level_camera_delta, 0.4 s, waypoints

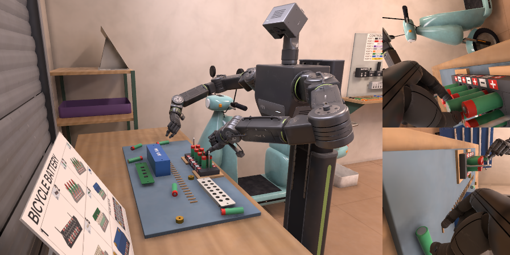R -116 405 1365, -55 76 -33, 52 0 -86, 13, tips 13 21 104, 13 58 106, 6 37 62, -9 34 55, -18 33 50. L 63 366 1015, -71 65 26, -35 -1 -94, 6, tips 14 -26 104, 13 -52 105, 6 -37 53, -9 -36 48, -18 -35 43. Base. Camera 461, 0 26 97, 100 1 0

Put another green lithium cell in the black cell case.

R497516498500502500499t500500500i500499500m500500500r500500500l500500500 L500504500500500500494t500498500i500502500r500500499l500500500 B500500500
